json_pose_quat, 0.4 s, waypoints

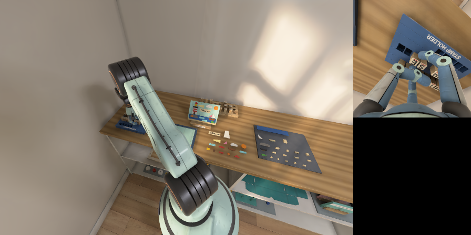R 422 -384 58, -12 -5 -99, 99 0 -12, 36, tips 0 29 102, 21 12 147, -22 13 148. Base. Head -73 46. Camera -8 133 728, 20 -67 -72, -96 -28 0
{"arm": {"position": [0.422, -0.384, 0.058], "rotation": [0.027, -0.703, -0.708, 0.059], "gripper": 0.036, "thumb": [0.000, 0.029, 0.102], "index": [0.021, 0.012, 0.147], "middle": [-0.022, 0.013, 0.148]}, "base": [0.000, 0.000, 0.000], "head": [-1.283, 0.801]}

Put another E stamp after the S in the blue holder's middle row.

{"arm": {"position": [0.418, -0.390, 0.088], "rotation": [0.028, -0.717, -0.694, 0.059], "gripper": 0.039, "thumb": [0.000, 0.028, 0.102], "middle": [-0.022, 0.012, 0.147]}, "head": [-1.281, 0.800]}
